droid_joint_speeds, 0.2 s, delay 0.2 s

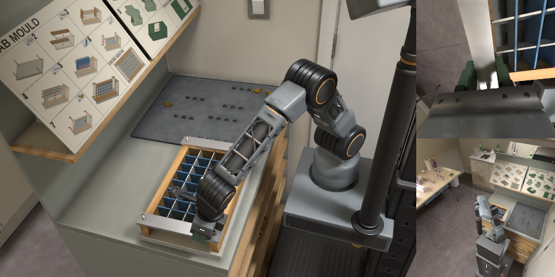R joints -60 24 98 -19 51 68, 347 408 91, 30 2 -95, 5 -100 0, 38. Torso joints 438. Base. Camera 18 934 968, 34 -66 -67, -92 -37 -10

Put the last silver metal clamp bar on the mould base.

[0.00, 0.00, 0.00, 0.00, 0.00, 0.00, 0.49, 0.000, 0.000, 0.000, 0.00]
